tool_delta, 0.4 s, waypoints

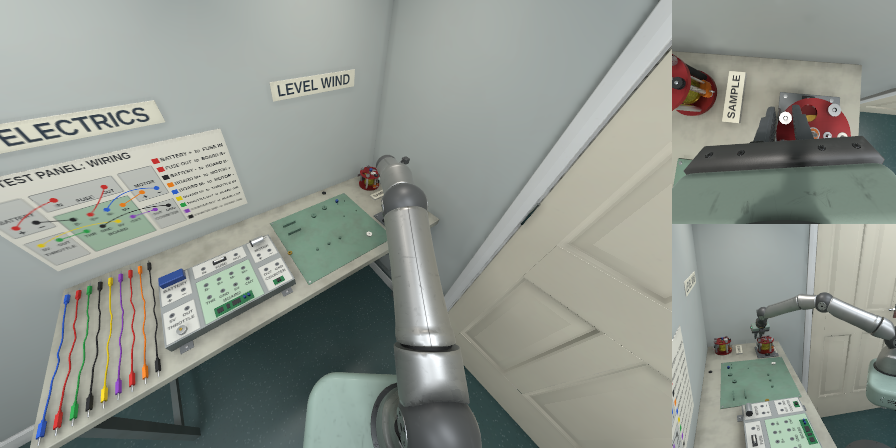R 273 617 804, 40 84 37, 69 0 -73, 23. Head 2 45. Camera 719, 0 71 70, 100 0 0

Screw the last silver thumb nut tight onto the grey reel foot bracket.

R499500502550499424500 E498499
